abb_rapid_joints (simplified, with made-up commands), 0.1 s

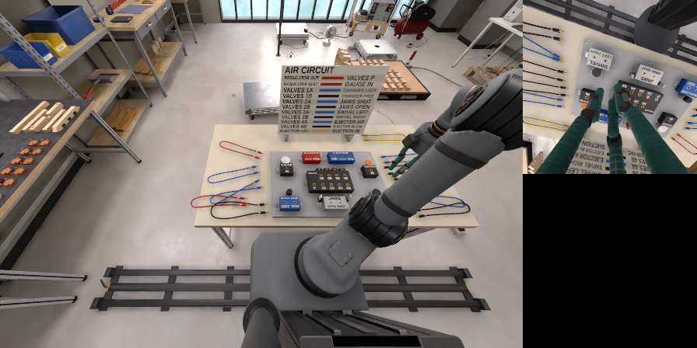R joints 54 -10 15 106 -20 69 -122, 385 -355 257, -1 -1 -100, -86 51 0, 25. Torso joints 828. Base. Head 0 57. Camera 10 169 816, 54 0 -84, 0 -100 0
MoveAbsJ [53.7,-9.7,14.7,106.3,-19.7,69.3,-122.4], v10, fine, tool0;
g_MoveTo 24.7;
Set_torso [827.7];
Set_base [0.0,0.0,0.0];
Set_head [-0.1,57.2];

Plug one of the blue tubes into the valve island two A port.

MoveAbsJ [49.5,-12.3,15.0,106.3,-20.4,68.9,-122.0], v300, fine, tool0;
